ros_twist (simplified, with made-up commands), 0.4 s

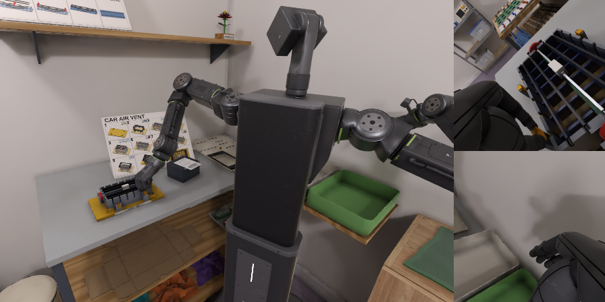R 324 -268 308, -11 51 -85, 98 18 -2, 81, tips 13 -10 103, 18 89 104, 3 90 105, -11 90 102, -24 88 86. L -137 486 60, -2 -1 -100, 94 -34 -2, 1, tips 14 -29 105, 13 -49 106, 6 -37 54, -9 -36 48, -18 -34 44. Base. Camera -657 -159 578, 81 44 -40, 49 -87 4

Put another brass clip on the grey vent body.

right_twist: {linear: {x: 0.000, y: 0.000, z: 0.000}, angular: {x: 0.00, y: 0.00, z: 0.00}}
right_gripper: {position: 0.081}
right_thumb: {thumb_x: 0.000, thumb_y: 0.000, thumb_z: 0.000}
right_index: {index_x: 0.000, index_y: 0.000, index_z: 0.000}
right_middle: {middle_x: 0.000, middle_y: 0.000, middle_z: 0.000}
right_ring: {ring_x: 0.000, ring_y: 0.000, ring_z: 0.000}
right_little: {little_x: 0.000, little_y: 0.000, little_z: 0.000}
left_twist: {linear: {x: 0.002, y: -0.001, z: -0.003}, angular: {x: 0.03, y: 0.07, z: 0.00}}
left_gripper: {position: 0.000}
left_thumb: {thumb_x: 0.000, thumb_y: 0.000, thumb_z: 0.000}
left_index: {index_x: 0.000, index_y: 0.000, index_z: 0.000}
left_middle: {middle_x: 0.000, middle_y: 0.000, middle_z: 0.000}
left_ring: {ring_x: 0.000, ring_y: 0.000, ring_z: 0.000}
left_little: {little_x: 0.000, little_y: 0.000, little_z: 0.000}
cmd_vel: {linear: {x: 0.000, y: 0.000}, angular: {z: 0.000}}
